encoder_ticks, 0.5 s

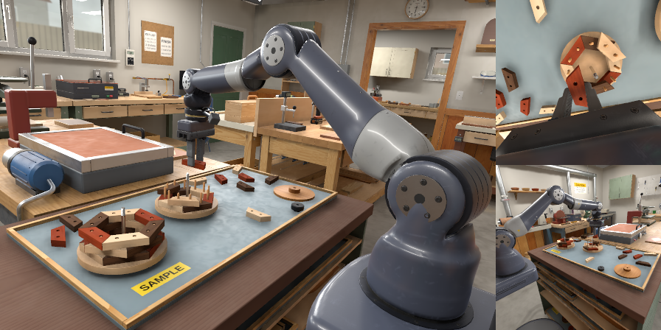R joints 9 63 35 0 81 -17, 695 -105 1027, 1 -1 -100, -13 99 -1, 27. Torso joints 585. Base. Camera -10 536 1286, 60 -75 -27, -77 -64 7
2154,2770,2446,2045,2970,1857,27,585,0,0,2048

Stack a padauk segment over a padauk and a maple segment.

2065,2774,2474,2044,2936,2188,0,585,0,0,2048
